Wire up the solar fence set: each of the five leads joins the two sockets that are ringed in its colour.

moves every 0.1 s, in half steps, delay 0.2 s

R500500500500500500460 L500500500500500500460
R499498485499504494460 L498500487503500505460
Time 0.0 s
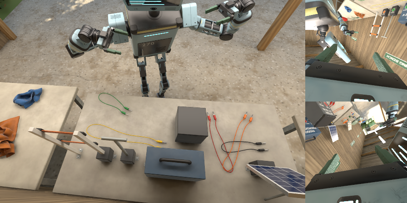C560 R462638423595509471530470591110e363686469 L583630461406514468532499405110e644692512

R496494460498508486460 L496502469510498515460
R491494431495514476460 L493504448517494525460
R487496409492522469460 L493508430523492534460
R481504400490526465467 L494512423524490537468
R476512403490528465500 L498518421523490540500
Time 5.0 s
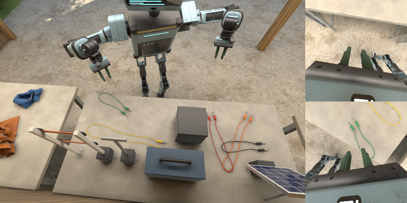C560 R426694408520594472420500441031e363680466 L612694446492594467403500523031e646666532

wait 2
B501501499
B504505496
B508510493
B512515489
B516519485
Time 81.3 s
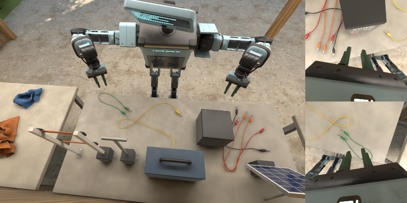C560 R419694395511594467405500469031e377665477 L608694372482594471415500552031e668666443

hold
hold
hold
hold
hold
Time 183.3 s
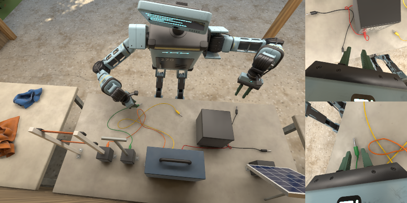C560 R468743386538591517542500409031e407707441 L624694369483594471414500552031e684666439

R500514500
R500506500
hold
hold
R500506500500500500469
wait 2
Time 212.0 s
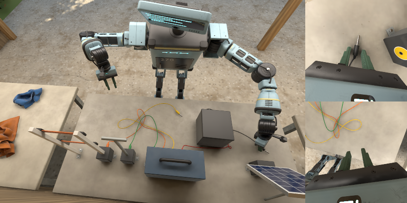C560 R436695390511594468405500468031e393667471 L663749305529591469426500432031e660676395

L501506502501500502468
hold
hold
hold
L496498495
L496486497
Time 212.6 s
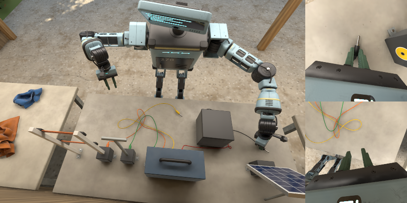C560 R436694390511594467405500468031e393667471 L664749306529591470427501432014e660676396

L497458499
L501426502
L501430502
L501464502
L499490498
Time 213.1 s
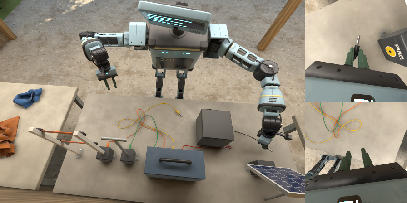C560 R436694389511594467405500468031e393667471 L663738305528591469426500432013e662673397

hold
hold
hold
L493494523500508500500
L487486548500516500500
L482476573498524501500e557480573
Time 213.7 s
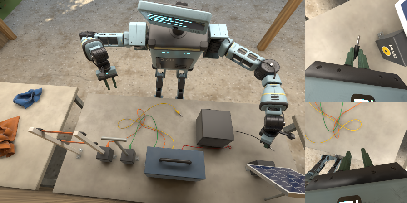C560 R436694389511594467405500468031e393667471 L663735305528591469427500432013e662672397

L473470588498530501500e559484587
Re500500500 L468470595500532500500
L464472597502532499500
L459472595504532500500
L453468591506530504500
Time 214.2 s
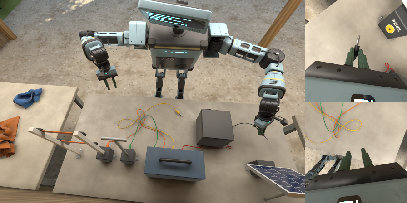C560 R436694390511594467405500468031e393666471 L657728325521590462413499451013e676669417

L442474587513528505500
L433476583518528505500
L423476576520528506500
L416476571522526505500
L410476563519528502500
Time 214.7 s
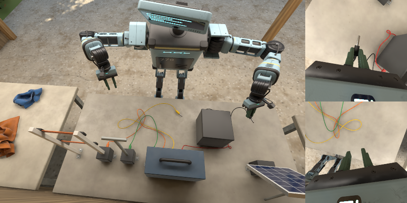C560 R436694390511594467405500468031e393667471 L643721350508594466403500477013e682669433

L407478555514532502500
L406478549509536505500e489484468
Re500500500 L407478542506536508500e485480465
L406480536506536508500
L405482532506536508500
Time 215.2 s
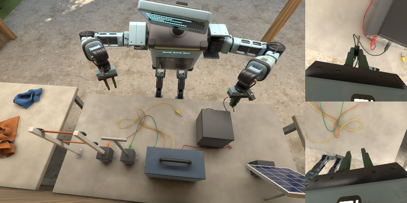C560 R436694389511594468405500468031e393666471 L620714367498598478400499506013e681667428

L399480526505536511500
L395482521505534511500
L393486513506528508500e446474419
L393490502505520506500e433474415
L397498485502510499500e419478410
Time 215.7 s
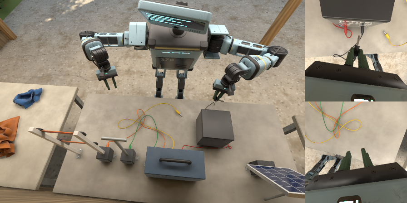C560 R436694389511594467405500468031e393667471 L593709375484598486408490538013e673662412

L403508469501502493500e406482410
L411518454496498487500e394480417
L420526443493494481500
L427532435491490477500
L435538429490490474500
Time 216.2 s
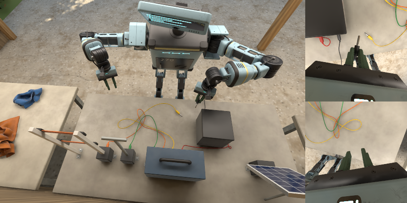C560 R436694389511594468405500468031e393667471 L566710369487599489411493546013e650656388

L443538423487488473500
L451538421484486472500e386500470
L464534424478486473500e396498481
L475528428473488475500e408504488
L484526430472488478500e424508494
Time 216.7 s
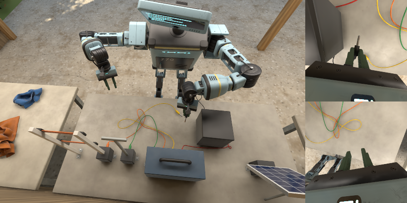C560 R436694389511594468405500468031e393666471 L548720350512597480408519536013e617655374

L490526432470490479500
L496526431471492476500
L504530429474494473500
L526536428479494470500
L545540428486494471500
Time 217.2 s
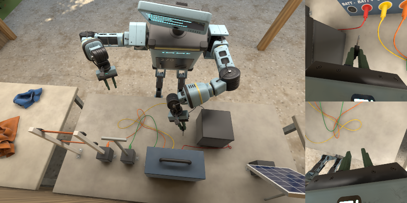C560 R436694389511594467405500468031e393667471 L543727333533586461412543520013e595658373

L550538434491496477500e475536503
L544532444495500485500e483528501
L529520455
L517514470501500497500
L507506483
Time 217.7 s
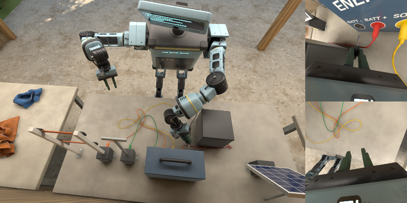C560 R436694389511594467405500468031e393667471 L552737314554568451425566509013e584668373

L502504495
L501500497
hold
hold
L499500494
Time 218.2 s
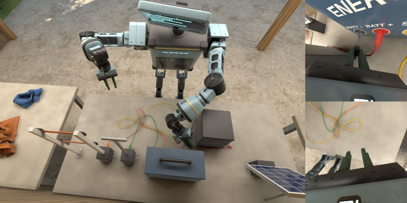C560 R436694389511594467405500468031e393667471 L554739309555568452426567509013e583670374

L499500485499502498500
L499500485
L498500487
L498500486
L498500487
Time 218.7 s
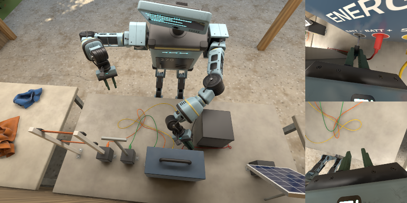C560 R436694389511594467405500468031e393667471 L554739307555567451427567509013e582671374

L498498492
hold
hold
hold
L498498492
L497498484
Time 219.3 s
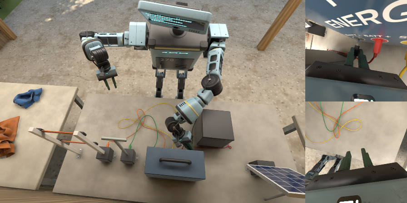C560 R436694389511594467405500468031e393667471 L553740304555568451427567510013e580673374

L498498481
L498498481
L498498481
L498498477
L496498473
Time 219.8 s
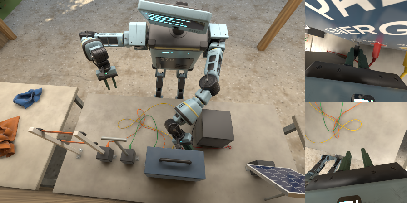C560 R436694390511594467405500468031e393667471 L553740302556568452427567510013e577675375

L496498473
L497498475
L497498470
L496498469
L497498470
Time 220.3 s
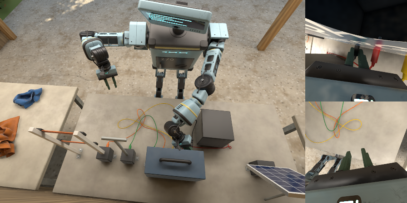C560 R436694390511594467405500468031e393667471 L553740299556568453427567510013e572679378

L497500479
L498500492
L499500498
L498498501
L496498502
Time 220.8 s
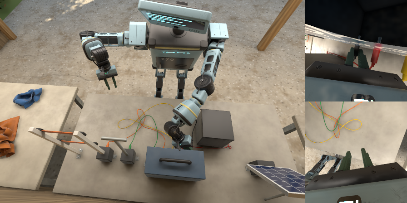C560 R436694390511594467405500468031e393667471 L553740299556568453427567510013e573678377

L496498502
hold
hold
L497498504498500501518
hold
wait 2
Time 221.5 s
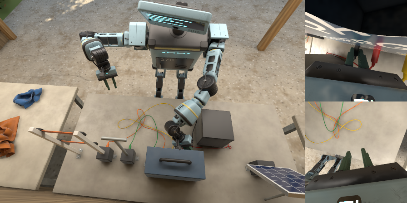C560 R436694389511594468405500468031e393667471 L553740299556568452426567510017e575677376

L494492505
L479476517
L471466541500496504500e505458496
L468466568502486513500
L475470583501478520500
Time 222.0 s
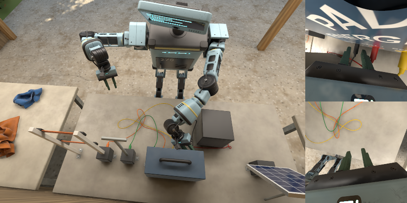C560 R436694389511594468405500468031e393667471 L551737301555568451426567509031e576675376

L480480585500474524500
L487486584501472526500
L491490584500472524500e537474494
L490492582499472525500
L490494582497472526500
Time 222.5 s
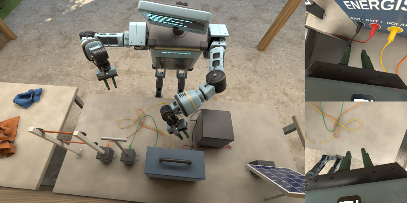C560 R436694389511594467405500468031e393667471 L544730322551577461415553494031e584664374

L492496581496472524500
L494496580493472523500
L495498582493472523500
L494498580493472523500e528500498
L493502579491472522500e521500499
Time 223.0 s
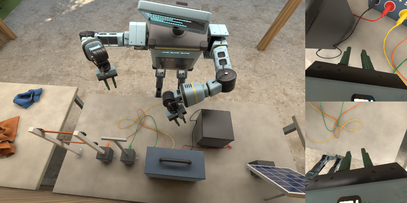C560 R436694389511594468405500468031e393667471 L542728344541586469410531470031e594661372

L494506580491472522500e517506499
L495512573490476520500e513510498
L499520558490478516500e502514499
L501524539493482512500
L502524519495488509500
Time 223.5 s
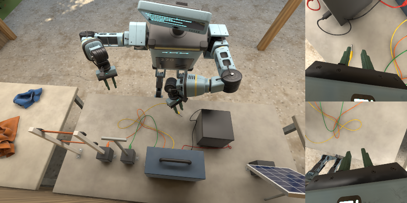C560 R436694389511594467405500468031e393667471 L541728366529590469416508446031e600662372

R500500500 L503518505497494504500
L502510499
L500502500500500500500
L500500500
hold
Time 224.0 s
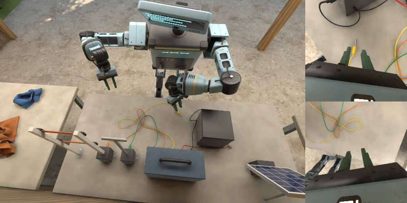C560 R436694389511594468405500468031e393667471 L541733371526591467422500438031e600665372

hold
L501520502
L500542504
L500556504500502500500
L500558504e494528501
L499546503
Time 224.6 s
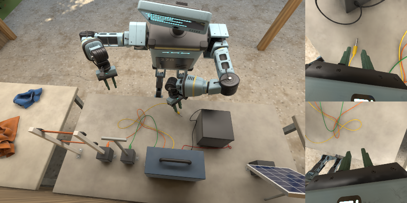C560 R436694390511594467405500468031e393667471 L541739372526591468422500438031e600668372

L500530500
L500516500
L500506500
hold
hold
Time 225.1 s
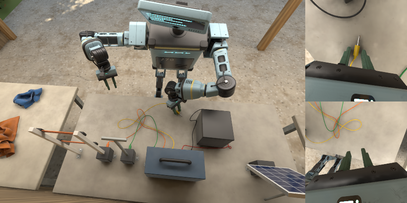C560 R436694390511594467405500468031e393666471 L541748372526591467421500438031e599674372

L500504500501500502468
hold
hold
L496502495498500501500
hold
hold
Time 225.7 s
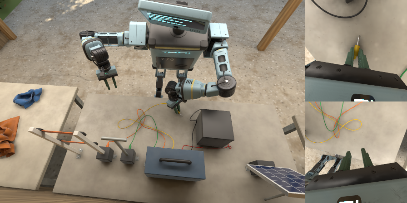C560 R436694390511594467405500468031e393666471 L541748373526591468421501438014e599674372

L499496498
L500486500
L500460500
L500428500
L498428501e506456499
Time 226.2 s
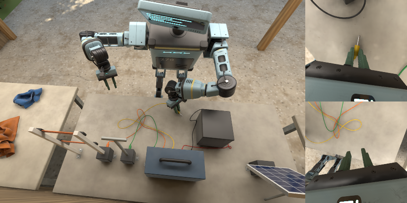C560 R436694389511594468405500468031e393666471 L541746373525591467421500438013e599673372

L500462500e500472500
L500490500
hold
hold
hold
